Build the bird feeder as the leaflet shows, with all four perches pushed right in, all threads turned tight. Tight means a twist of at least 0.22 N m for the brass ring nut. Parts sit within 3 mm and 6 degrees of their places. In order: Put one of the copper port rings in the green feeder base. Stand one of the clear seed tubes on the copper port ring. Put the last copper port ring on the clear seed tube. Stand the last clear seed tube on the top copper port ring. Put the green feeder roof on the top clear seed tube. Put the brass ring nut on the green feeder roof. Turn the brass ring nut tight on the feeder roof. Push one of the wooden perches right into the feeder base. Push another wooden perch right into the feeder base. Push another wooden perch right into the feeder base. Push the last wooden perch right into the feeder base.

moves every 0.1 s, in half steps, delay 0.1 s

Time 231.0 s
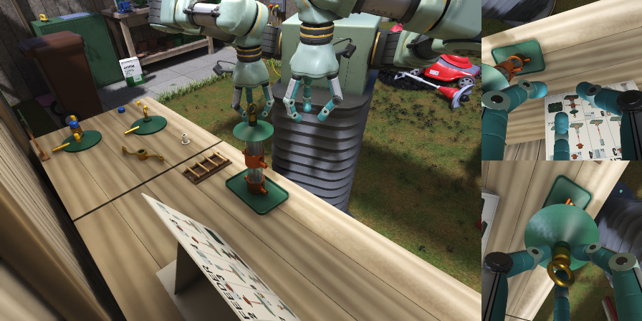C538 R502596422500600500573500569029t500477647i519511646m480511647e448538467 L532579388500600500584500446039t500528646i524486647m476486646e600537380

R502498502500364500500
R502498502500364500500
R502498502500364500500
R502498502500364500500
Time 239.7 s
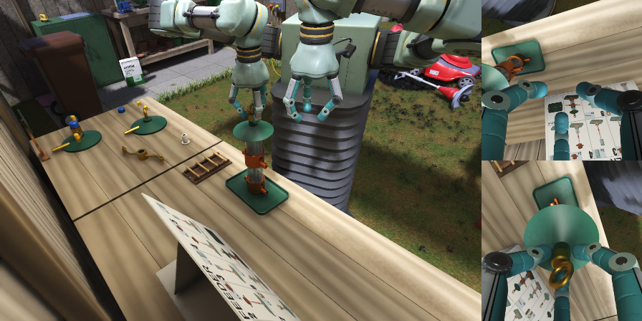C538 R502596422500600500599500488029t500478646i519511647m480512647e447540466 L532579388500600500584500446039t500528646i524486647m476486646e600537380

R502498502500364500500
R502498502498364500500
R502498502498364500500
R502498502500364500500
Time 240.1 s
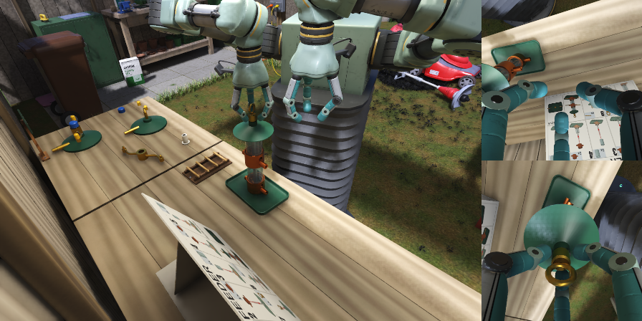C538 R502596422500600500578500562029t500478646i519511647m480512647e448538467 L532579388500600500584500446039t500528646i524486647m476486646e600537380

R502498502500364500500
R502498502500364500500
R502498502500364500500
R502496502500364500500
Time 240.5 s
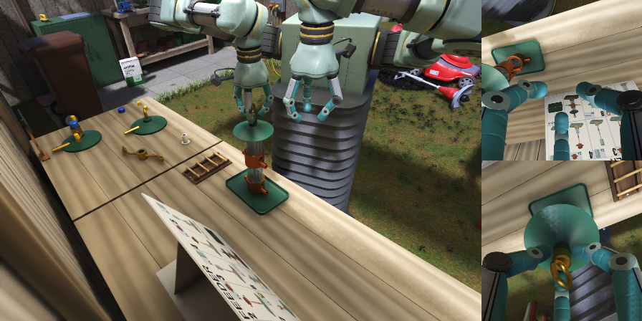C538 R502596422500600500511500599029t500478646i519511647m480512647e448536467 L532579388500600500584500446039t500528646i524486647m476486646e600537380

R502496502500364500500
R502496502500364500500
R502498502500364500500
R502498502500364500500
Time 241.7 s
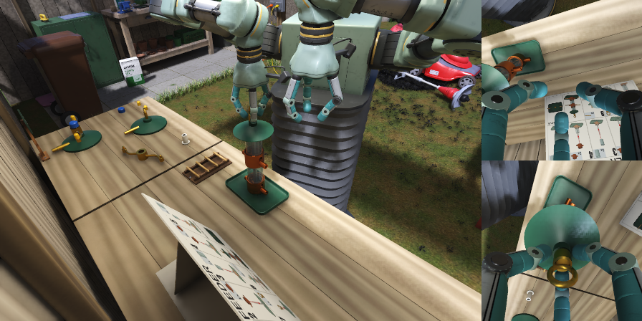C538 R502596422500600500423500436029t500478646i519511647m480512647e450532469 L532579388500600500584500446039t500528646i524486647m476486646e600537380

R500498502500364500500
R500496502500364500500
R502496502500388500500
R502498502500428500500
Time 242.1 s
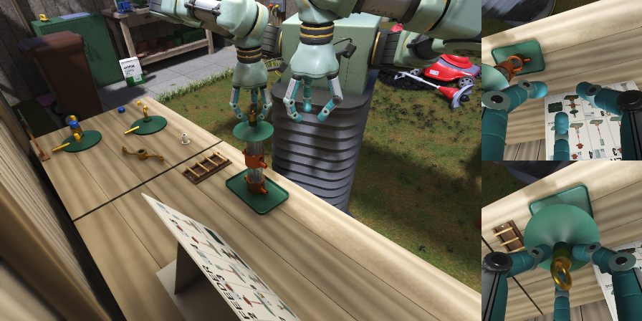C538 R501596422500600500492500400029t500478646i519511647m480512647e450531469 L532579388500600500584500446039t500528646i524486647m476486646e600537380

R502498502
R502498502
hold
hold
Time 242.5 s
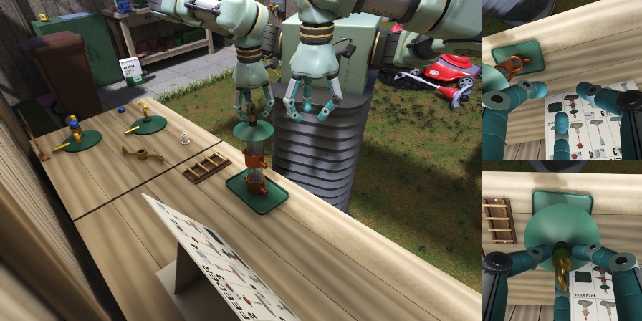C538 R501596422500600500523500403029t500478646i519511647m480512647e450531469 L532579388500600500584500446039t500528646i524486647m476486646e600537380

hold
R502496502t500504500i497498500m505497499
Rt500505500i496497500
Ri496497500m505497500
Rt500505500i496497500m504497500
Rt500502500i496498500m499500500
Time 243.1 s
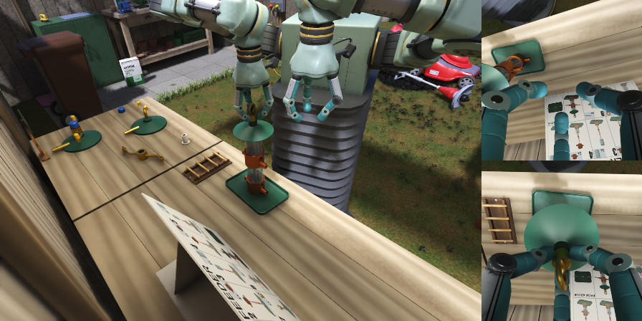C538 R501596422500600500523500403021t500482647i516509647m484509647e450531469 L532579388500600500584500446039t500528646i524486647m476486646e600537380

Rt500501500i499500500m502499499
Rt500505497i494497496m508495496
Rt500508496i490494494m512493494
R502498502500508500500
R502498502500544500500
R502498502500586500500m510494495
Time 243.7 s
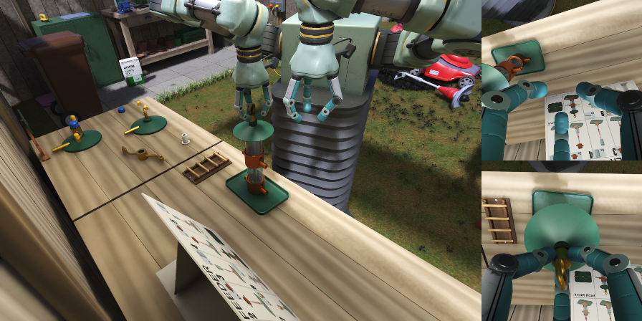C538 R501596422500600500522500402017t500484646i514508646m486508646e450531469 L532579388500600500584500446039t500528646i524486647m476486646e600537380

R502498502500618500500i491496496
R502498502500632500500
R502498502500636500500
R502498502500636500500m508492496
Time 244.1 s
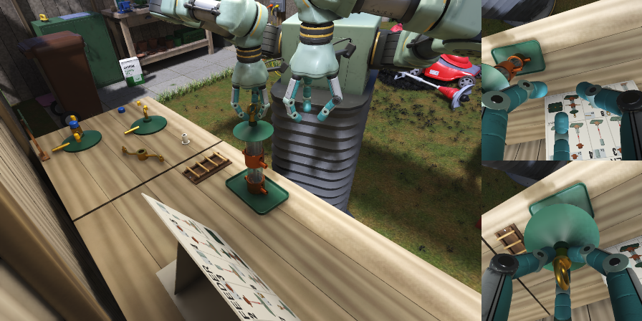C538 R501596422500600500466500406017t500484646i515507646m487510646e450532469 L532579388500600500584500446039t500528646i524486647m476486646e600537380

R502498502500636500500e500502498
R504498502500636502500
R504498502500636502500
R504498502500636502500
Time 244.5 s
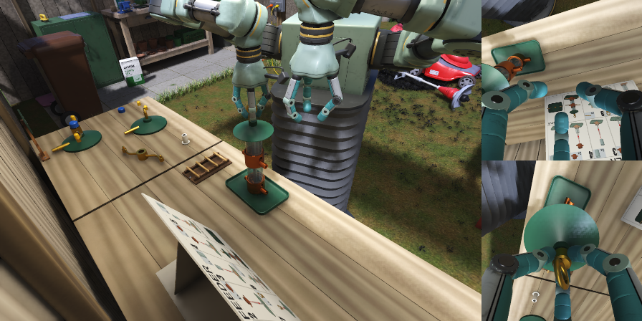C538 R501596422500600500409500458017t500484646i515507646m487509647e450532469 L532579388500600500584500446039t500528646i524486647m476486646e600537380

R502498502498636500500t500508497i489496495m508491495
R502498502498636500500t500509496i487495494m510490494
R502498502500638500500t500508497i489496495m508491495
R502498502500638500500t500507497i490496495
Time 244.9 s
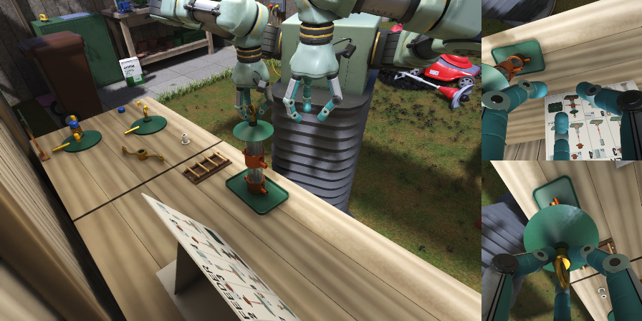C538 R501596422500600500406500535017t500484646i515508646m487509647e449533468 L532579388500600500584500446039t500528646i524486647m476486646e600537380

R502498502500638500500
R502498502500636500500
R504498502500636500500
R504498502500636500500
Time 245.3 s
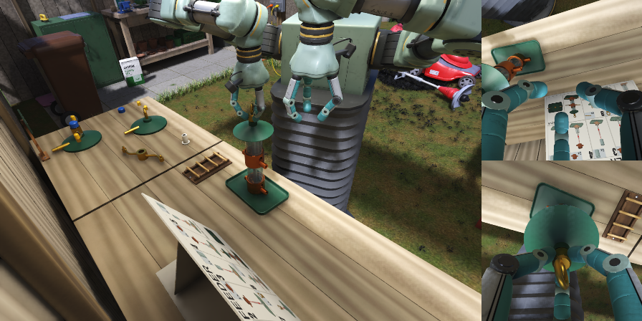C538 R501596422500600500460500592017t500484646i515508646m486509647e449535468 L532579388500600500584500446039t500528646i524486647m476486646e600537380

R504498502500636500500
R502498502500636500500
R502498502500636500500t500509496i488495494m509491494
R502498502500636500500t500508496i489496495m508491495e500506496
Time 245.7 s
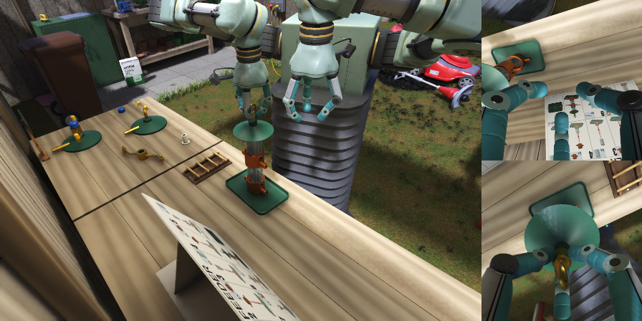C538 R501596422501600500537500593017t500483646i515508646m487508647e448537467 L532579388500600500584500446039t500528646i524486647m476486646e600537380

R502498502500636500500i490496495m507492495
R502498502500636500500
R502498502500638500500
R502498502500638500500
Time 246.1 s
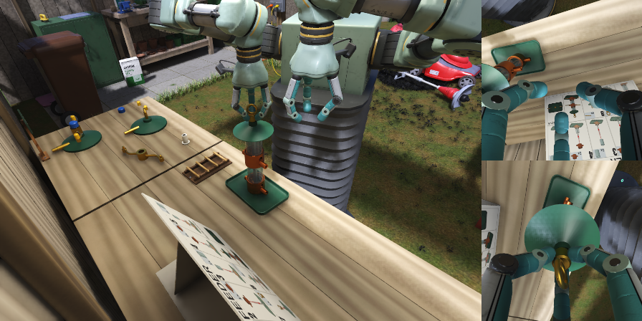C538 R501596422500600500592500539017t500483646i514508646m486508646e448538467 L532579388500600500584500446039t500528646i524486647m476486646e600537380

R502498502500638500500
R502498502500636500500
R502498502500636500500
R502498502500628500500
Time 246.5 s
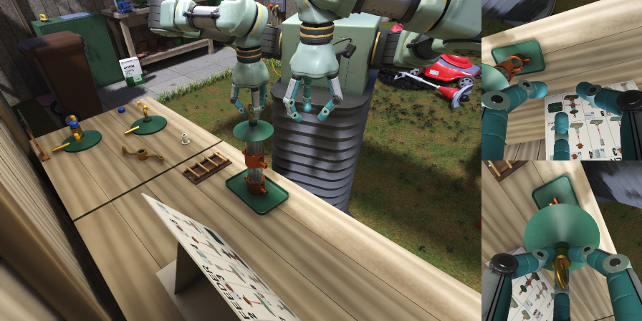C538 R501596422500600499592500462017t500483646i514508646m486508646e447540466 L532579388500600500584500446039t500528646i524486647m476486646e600537380

R502498502500592500500
R502498502500550500500
hold
hold
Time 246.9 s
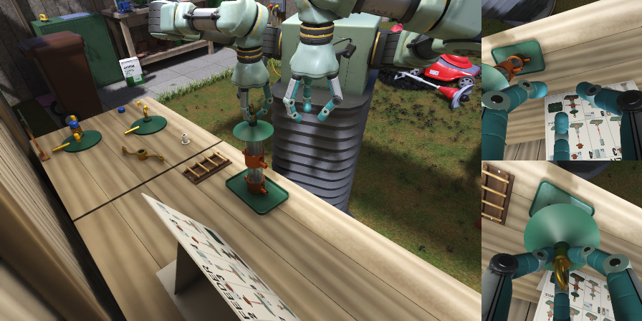C538 R501596422500600500556500417017t500483646i514508646m486508646e447542465 L532579388500600500584500446039t500528646i524486647m476486646e600537380

Ri492495496
hold
Rt500504498i496498498m504496498
Rt500501500i499500500m501500500
Rt500499500i501501500m499501500
Rt500497500i502502500m498501500
Rt500496500i503502500m497501500
Rm497501500
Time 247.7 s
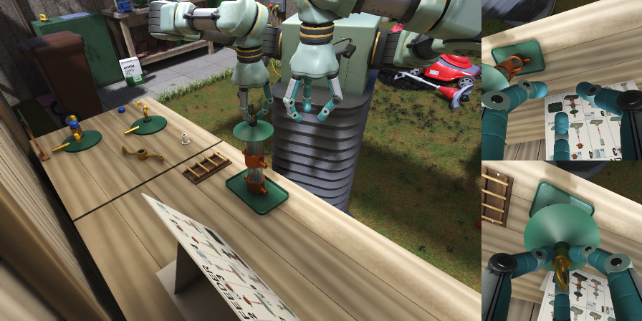C538 R501596422500600500554500416021t500481647i516509646m484509647e447542465 L532579388500600500584500446039t500528646i524486647m476486646e600537380

Ri502501500m497502500
Rt500499500i502501500
hold
Rt500499500
R502498502500478500500m499500500
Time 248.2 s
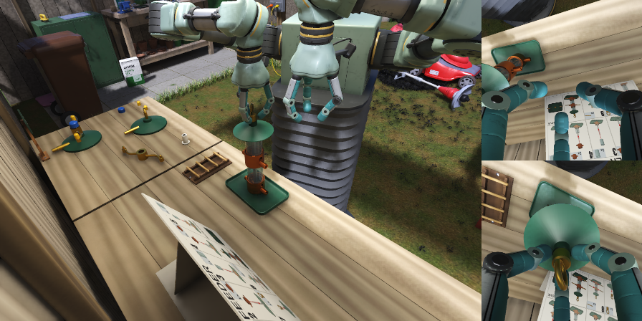C538 R501596422500600500554500416028t500478647i519511646m481511647e447542465 L532579388500600500584500446039t500528646i524486647m476486646e600537380

R502498502500436500500
R502498502500396500500
R502496502500374500500
R502498502500366500500
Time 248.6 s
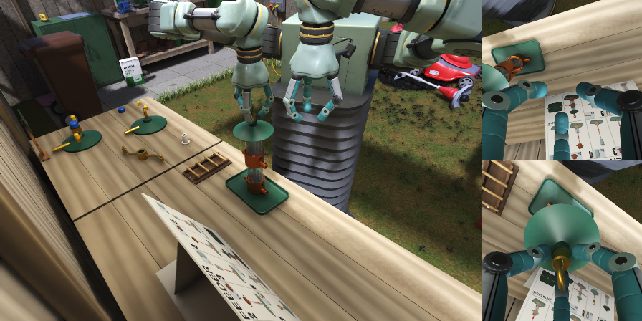C538 R502596422500600500576500435029t500477647i519511646m480511647e447541465 L532579388500600500584500446039t500528646i524486647m476486646e600537380

R502498502500364500500
R502498502500364500500
R502498502500364500500
R502498502500364500500
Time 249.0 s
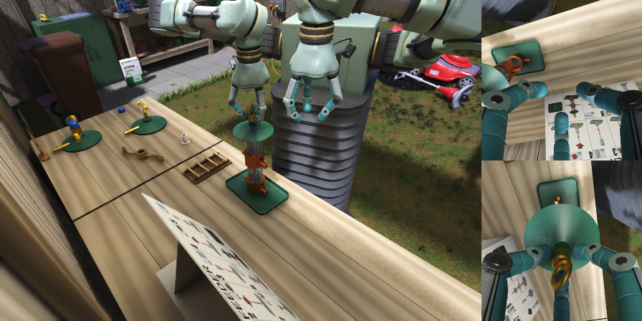C538 R501596422500600500600500507029t500477647i519511646m480511647e447539466 L532579388500600500584500446039t500528646i524486647m476486646e600537380

R502496502500364500500
R502496502500364500500
R502496502500364500500
R502498502500364500500
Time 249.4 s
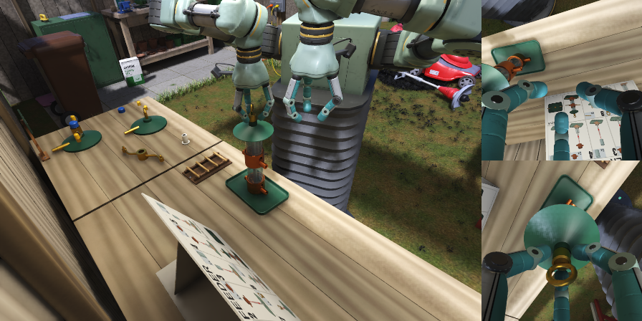C538 R501596422500600500565499576029t500477647i519511646m480511647e448537467 L532579388500600500584500446039t500528646i524486647m476486646e600537380

R502498502498364500500
R502498502498364500500
R502498502498364500500
R502498502500364500500
